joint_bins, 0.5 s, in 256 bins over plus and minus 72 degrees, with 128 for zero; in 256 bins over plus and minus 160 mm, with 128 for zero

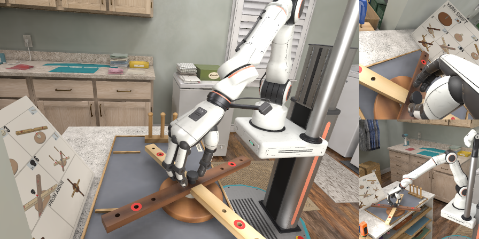R joints -44 18 105 -39 31 38, 542 425 96, 0 -2 -100, 92 38 -1, 41, tips 22 35 177, 33 97 178, 9 97 178, -14 57 94, -30 56 84. Torso joints 483. Camera 672 878 448, -17 -91 -39, -98 16 6

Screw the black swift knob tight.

136 128 128 189 118 44 73 128 129 127 128 128 128 128 128 128 128 128 128 128 128 128 128
